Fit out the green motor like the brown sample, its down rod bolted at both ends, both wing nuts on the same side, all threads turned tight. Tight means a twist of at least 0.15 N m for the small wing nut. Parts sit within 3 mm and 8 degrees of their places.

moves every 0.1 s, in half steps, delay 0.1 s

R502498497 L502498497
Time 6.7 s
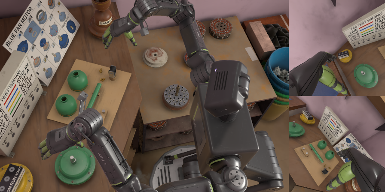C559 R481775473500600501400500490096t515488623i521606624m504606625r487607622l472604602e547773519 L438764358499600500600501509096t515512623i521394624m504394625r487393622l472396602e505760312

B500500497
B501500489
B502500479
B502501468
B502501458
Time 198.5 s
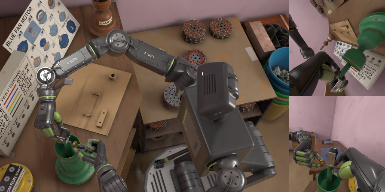C559 R432781371539579453470463412003t516534624i516558626m507545562r489543556l478542551e479755459 L446784365408504538463464415000t515461624i516446626m506455564r490458557l478459552e529791273

L499498504
L498498506500496503500
L498500506
L501500506500496500500
L500500503
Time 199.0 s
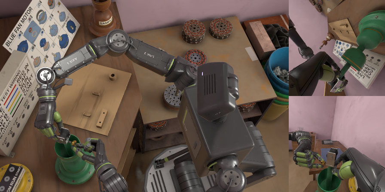C559 R432781371539579453470463412003t515534624i516558626m507545562r489543556l478542551e479755459 L445784366407503536466464413000t515461624i516446626m506455564r490458557l478459552e528790273

L502498501
hold
hold
Lt500494498i501508497
L502498501
L500500503
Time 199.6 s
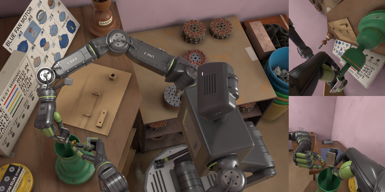C559 R432781371539579453470463412003t515534624i516558626m507545562r489543556l478542551e479755459 L445784366406504535466464413000t515461624i516447626m506455564r490458557l478459552e528790273

hold
L502498501500498500500
L499498502
hold
L500498500
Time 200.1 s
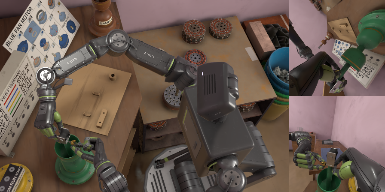C559 R432781371539579453470463412003t515534624i516558626m507545562r489543556l478542551e479755459 L444785366406504534467464413000t515462624i516447626m506455564r490458557l478459552e528790274

L500498500
L499498502
L498498503
L496498502
L497498500
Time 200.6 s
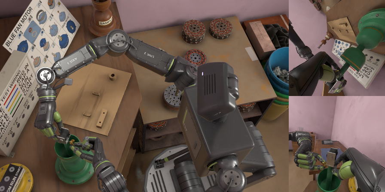C559 R432781371539579453470463412003t515534624i516558626m507545562r489543556l478542551e479755459 L443785367406504534467464413000t515462624i516447626m506455564r490458557l478459552e527790275

L497498500
R503498500 L499498502
Lt502493498i501506498
L502498501
hold
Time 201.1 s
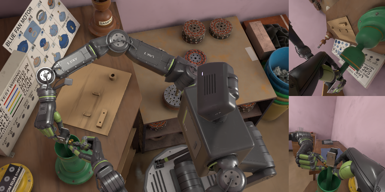C559 R432781371539579453470463412003t516534624i516558626m507545562r489543556l478542551e479755459 L442785367406504534467464413000t515462624i516447626m506455564r490458557l478459552e526790275

hold
L502496497477500507500
L501492496453502514500
L501490496432502519500
L501488496417500522500e479410527
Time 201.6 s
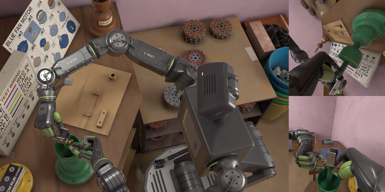C559 R432781371539579453470463412003t516534624i516558626m507545562r489543556l478542551e479755459 L442784367406505534470442424000t516461624i516446626m506455564r490458557l478459552e524781277

L501486496406500526500e477400540
L501484498398500527500e474398556
L502482501395500528500e475402569
L503482502402500528500e479414572
L504488501441500517500
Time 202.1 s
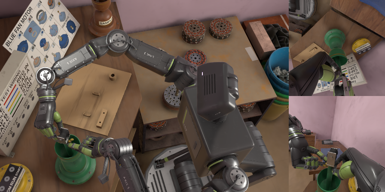C559 R432781371539579453470463412003t515533625i516557626m507545562r489543556l478542551e479755459 L442781366404508527492400504000t516460624i516446626m506455564r490458557l478459552e518755292

L503492500479500507500
L502496497
hold
hold
hold
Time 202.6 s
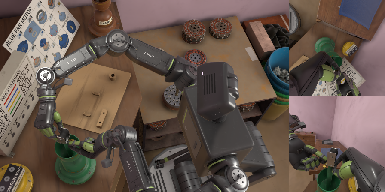C559 R432782371540579453470463412003t515533625i516557626m507545562r489543556l478542551e479755459 L442781365404508526498402522000t515460624i516445626m506455564r490458557l478459552e518753294

hold
hold
Lt500496498
Lt500498499i500504499
Lt500501500i500499500
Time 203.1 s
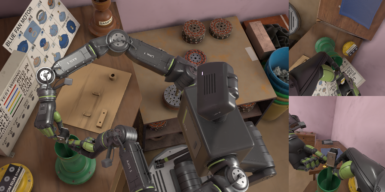C559 R432781371539579453470463412003t515533625i516557626m507545562r489543556l478542551e479755459 L442781366404508526498402521000t515460624i516445626m506455564r490458557l478459552e518753294

Lt501503500i500497500
Lt501505500i500496499
Lt500506500i499494499m500501503r500500502l500501502
Lt500505501m500501505r500501504l500501504
Lt500502501i500498500m500499504r500501503l500501503
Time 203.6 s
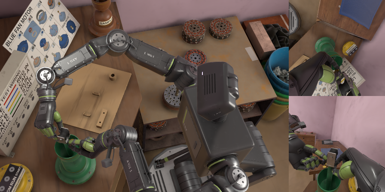C559 R432781371539579453470463412003t515533625i516557626m507545562r489543556l478542551e479755459 L442780366404508526498402521003t515466624i516440625m506456566r490458558l478460553e518753294

Lm500499504r500503504l501502503
L503502502492506501500i500501500m500500502r500502504l501501503
L506504505481516505500i500501500m500500502l501501503
L507504508475522509500m500500502
L507504508473524509500r500499501l500500501
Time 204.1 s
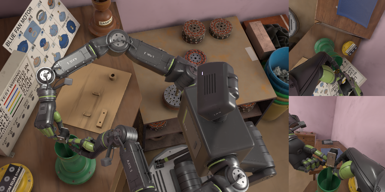C559 R432781371539579453470463412003t515533625i516557626m507545562r489543556l478542551e479755459 L442781367406508533503405530006t516468625i516439625m506455571r490461564l479462558e518752294

L505500504449524516500m500500502r500499501l500499501
L503496500418520525500r500499501
L503494502397514532500m500501501r500500501
L503494502393508536500i500501500m500501501r500500501
L503494502394502539500
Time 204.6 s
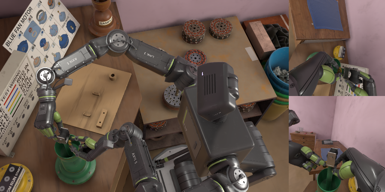C559 R432781371540579453470463412003t515533625i516557626m507545562r489543556l478542551e479755459 L443782368410516542529449581005t515467625i516439626m506456574r490460566l479461559e517741306

L503496502394500539500
Rt503512496i501490496 L503496502394500539500e486486590
L504496501395500538500i499502499e472524549
L504498501428498528500i500502499e473536515
L504498498472500514500t499499499i500502499
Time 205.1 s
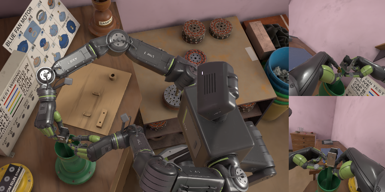C559 R432781371540579453470462412003t516533624i516557625m507545562r489543556l478542551e479755459 L443782369405516525530549582005t515468625i515439626m506456574r490460566l479461559e513741324

L504496498495500504500t499498499
Li500502500
Lt500496499i500503499
L503498500t501489497i501509497m500500498r500500498l500500499
Lt502483494i503515494m500500497r500500497l500500497
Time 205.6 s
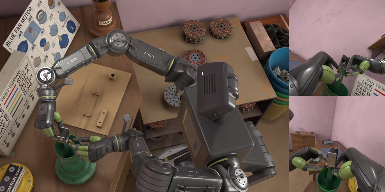C559 R432781371539579453470462412003t516533624i516557625m507545562r489543556l478542551e479755459 L443781369404514524528555579004t515467624i516440625m506456574r490460566l479461559e513741324

Lt502484495m500500497r500500497l501500497
Lt501493498i501508498m500500497r500500497
L502496497t500498500i500502500m500500497r500500497l501499498
Lt501499500i499500500m500500497r500500497l500500498
L502498497t501501500i500499500m500500497r500500497l500500498
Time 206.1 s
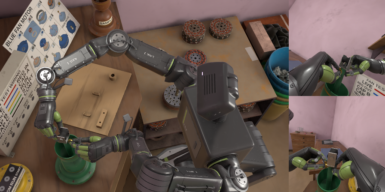C559 R432781371539579453470462412003t515534624i516557625m507545562r489543556l478542551e479755459 L443781368404514524528555579000t515462623i516445624m506456569r490460561l479460555e513741324

Lt500499500i500501500m500500497r500499498l500499498
Li500501500m500500499r499498500l500499500
L504500501503498500500t500499500
L509504505510492497500i500500501m500500501e485524491
L512506504525490491500t500501500i500499500m500500502r500500501l500501501e484530485
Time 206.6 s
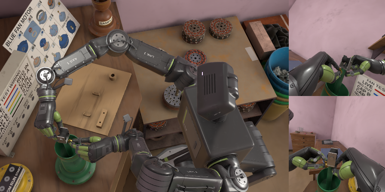C559 R432781371540579453470463412003t515534624i516557625m507545562r489543556l478542551e479755459 L443782368404514523527553580000t515462623i516444625m507456567r490459560l479459554e511743323

L514502495558494481500t500505501i500497500m500500506r500501505l501501504e503502480
L513498493588498475500i500497500m500499504r500500504l500501503e513496454
L511496493591498474500i499497501m500499503r500499503l500500503
L506498495552500485500m500500502r500500502l500500502
L502498497515500497500
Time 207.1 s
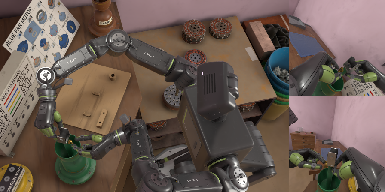C559 R432781371539579453470463412003t516534624i516558625m507545562r489543556l478542551e479755459 L446782368406517529528491596004t515466624i516439626m507455572r490459564l478460558e512746312

hold
Lm500501501
hold
hold
Rt501512497
L502498497510500497500
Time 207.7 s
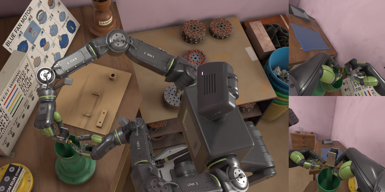C559 R432781371539579453470463412003t516534624i516558625m507545562r489543556l478542551e479755459 L446783368406517529528489595003t515466624i515439626m507457574r490459566l478460559e512746312

L502498497529500492500
L501498496552500485500
L502498494577498476500
L502498494595494472500
L502498497601490474500
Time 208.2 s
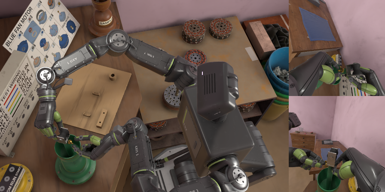C559 R432781371539579453470463412003t516534625i516558625m507545562r489543556l478542551e479755459 L446782368408515536522443579003t515466624i515439626m507457574r490459566l478460559e513755300

L503500500601486477500
L504500501600482476500
L504498501599482473500
L503498502598488472500
L503498500599492470500
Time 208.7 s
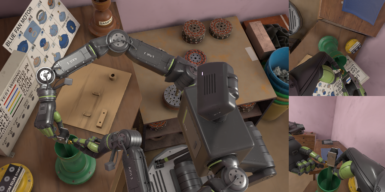C559 R432781371539579453470463412002t516534625i516558625m507545562r489543556l478542551e479755459 L446782368405505531494400498003t515466624i515439626m507457574r490459566l478460559e516773287

L503498500599496470500
Rt500512496 L503498500599496473500
L502498501600496476500
L502498501580498481500
L503498500542498492500
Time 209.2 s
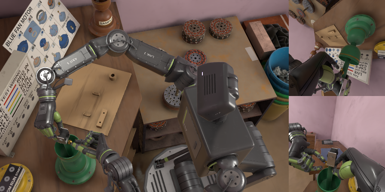C559 R432781371539579453470463412002t515534624i516558625m507545562r489543556l478542551e479755459 L446782368405503530473447420003t515466624i515439626m507457574r490459566l478460559e523798279

hold
hold
hold
hold
hold
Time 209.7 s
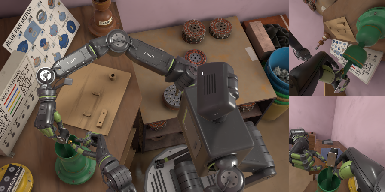C559 R432781371539579453470463412002t515534624i516558625m507545562r489543556l478542551e479755459 L446782368405501530473456414003t515466624i515439626m507457574r490459566l478460559e524799279

hold
hold
L502498504
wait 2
L503498500
hold
L503498500500502500500
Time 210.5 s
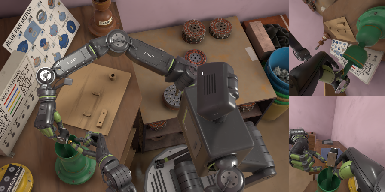C559 R432781371539579453470463412002t515534624i516558625m507545562r489543556l478542551e479755459 L446782369405501530473456414003t515466624i515439626m507457574r490459566l478460559e524799279

L495500496500504500500
L487502490496508502500
L489502494461508511500
L493498499420506522500
L498494503401504530500e465398526
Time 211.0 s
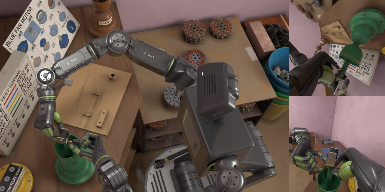C559 R432781371539579453470463412002t515534624i516558625m507545562r489543556l478542551e479755459 L443783368406503535473431433003t515466624i515439626m507457574r490459566l478460559e521791281

L500496503397504534500
L502496501399506536500
Rt504511496 L500496500400508534500t498500500i500502499
L500496497399512533500
L500496497400516531500
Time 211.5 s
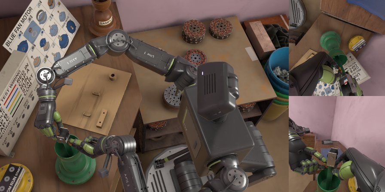C559 R432781371539579453470462412003t515534624i516558625m507545562r489543556l478542551e479755459 L443782368408506538503403523004t516467624i515439626m507457574r490459566l478460559e514768291

L500496500401518530500t498500500
L502498501398516530500
L502498501398510530500
L502498504399504533500i500502500
L504500505399502533500
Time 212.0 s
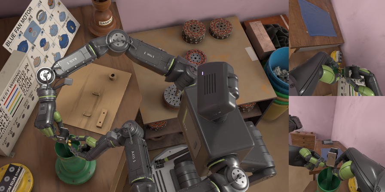C559 R432781371539579453470463412003t515534624i516558625m507545562r489543556l478542551e478755459 L442782368408516537530468590004t515467625i515439625m507457574r490459566l478460559e512751305

L504502505399500533500
L504502505401500532500t498499500
L503502502406500531500e495484569
L507502501438500521500i500502499e491506531
L512502497482500507500
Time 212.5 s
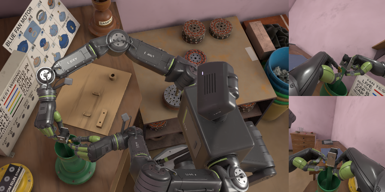C559 R432781371540579453470462412003t515534624i516558625m507545562r489543556l478542551e479755459 L443782369404514523527554580004t515467625i515439626m507457574r490459566l478460559e511744322

L515502491538500487500e502506474
L516500489585498472500e507514442
L512498491605498465500
L505498494608500465500t501500500i500499501
L502498494605500465500
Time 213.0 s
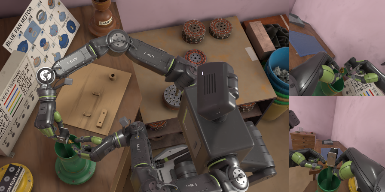C559 R432781371539579453470463412003t516534624i516558625m507545562r489543556l478542551e479755459 L445783367407517534531481593003t514467625i516441625m507457574r490459566l478460559e512751307

L501498496607498464500i500499500
L504498498606492468500t501500500
L504498498606484471500
Rt501512497 L504500501604480470500e504582455
L504500501606480468500
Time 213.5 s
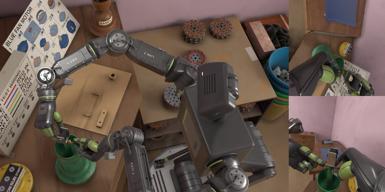C559 R432781371539579453470463412003t516534624i516558625m507545562r489543556l478542551e479755459 L446783367408507537505405531003t515467625i516440625m507457574r490459566l478460559e514769291

L503498500605486465500
L501498498605492465500
L502498497604494467500
L504500498606496468500
L503500500607496469500
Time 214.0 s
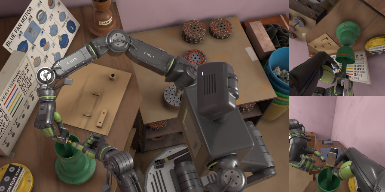C559 R432781371539579453470463412002t516534624i516558625m507545562r489543556l478542551e479755459 L446783367406504534474428436003t515467625i516440625m507457574r490459566l478460559e521794281

L503498500603496471500
L496498502566498483500
L488498506517500498500
L488498509462502513500
L494498508416506526500
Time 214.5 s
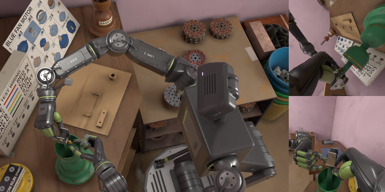C559 R432781371539579453470463412002t515534624i516558625m507545562r489543556l478542551e479755459 L443782367406501534469461414003t515467625i516440625m507457574r490459566l478460559e524805281

L496496505394506532500
L499498502390504534500
L500498500392502535500
L500498500393504536500
L500496500393512536500
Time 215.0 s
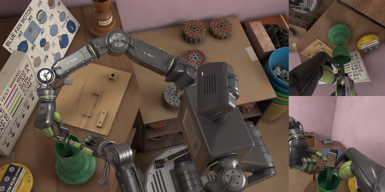C559 R432781371539579453470462412003t514534624i516558625m507545562r489543556l478542551e479755459 L443783368406504535493401492004t516467625i516439625m507457574r490459566l478460559e514778288

L501496498393518534500t499499499e491410538
L501496498393518531500
L501496498393518531500t498499499
L502498501393512531500
L503498502393506534500
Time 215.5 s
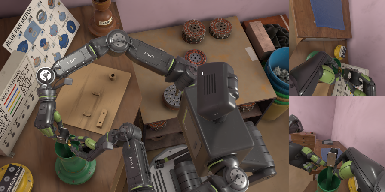C559 R432781371539579453470463412003t515534624i516558625m507545562r489543556l478542551e479755459 L442782368409514540526445579004t516467624i516439625m507457574r490459566l478460559e512757300

L504498505395502535500t498499500
L504500505395500535500
L504500505395500535500
L503502502399500533500e491480567
L508502499436500521500i500502500e491500531
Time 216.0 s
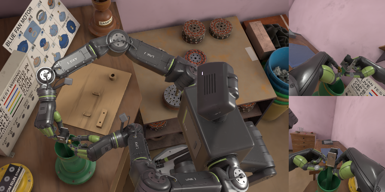C559 R432781371539579453470462412003t515534624i516558625m507545562r489543556l478542551e479755459 L442782369404516524529546584004t515467624i515439625m507457574r490459566l478460559e511745320

L514502495482500507500t498499500
L515500491540500488500e506498479
L516496489585498472500t498499500e509508446
L512496491603498466500t500500501e507530422
L505498494608500465500t501501500i500499500
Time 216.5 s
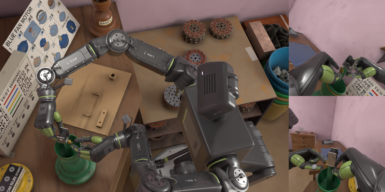C559 R432781371539579453470462412003t515534624i516558625m507545562r489543556l478542551e479755459 L445783368406517530531503595002t513466624i516441626m507457574r490459566l478460559e511748311

L502498494608500465500
L501498496605498465500
L502498497606492468500t501500500
L504498498604484470500
L504500501604480470500e503582460
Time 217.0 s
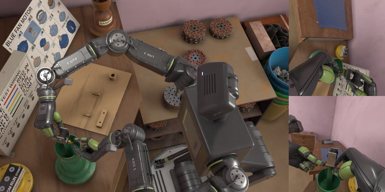C559 R432781371539579453470463412003t515534624i516558625m507545562r489543556l478542551e479755459 L446783367409509539512413549003t515467624i516440626m507457574r490459566l478460559e514764293

L503500502606480468500
L501500498605486465500
L502498497605492465500
L504498498607494466500
L504498498607496466500
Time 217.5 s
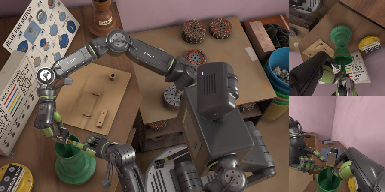C559 R432781371539579453470463412003t515534624i516558625m507545562r489543556l478542551e479755459 L446783367406505534478415452003t515467624i516440626m507457574r490459566l478460559e518788283

L504498498607496469500
L503500500602496473500
L503500500565498485500
L502498501524498496500
hold
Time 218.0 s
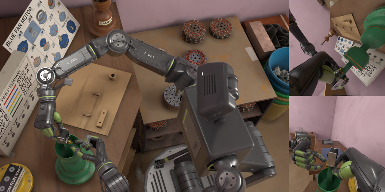C559 R432781371539579453470463412003t515534624i516558625m507545562r489543556l478542551e479755459 L446782366406501533468473409003t515467624i516440626m507457574r490459566l478460559e526809280

hold
L504500501
hold
L499498502500502500500
L491500505500506500500
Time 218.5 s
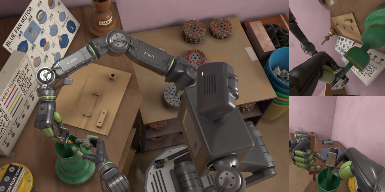C559 R432781371539579453470463412003t515534624i516558625m507545562r489543556l478542551e479755459 L445782367406500533468473409003t515467624i516440626m507457574r490459566l478460559e526809281

L487500507478508508500
L491498505436508521500
L495496504404506532500
L499494502393504536500
Rt504512496i502490497 L502496501393502536500t499500500
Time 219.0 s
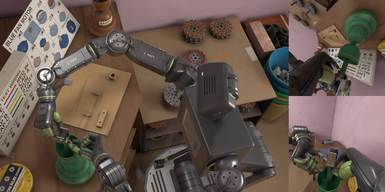C559 R432781371539579453470463412002t514534624i516558625m507545562r489543556l478542551e479755459 L443783368408503538475420446004t516467624i515439626m507457574r490459566l478460559e518792283

L500496500392502538500i500501500
L500496500394508539500t498500500
L501494498395516538500
L501496498396520536500i500502499
L500496497395520535500t498500500
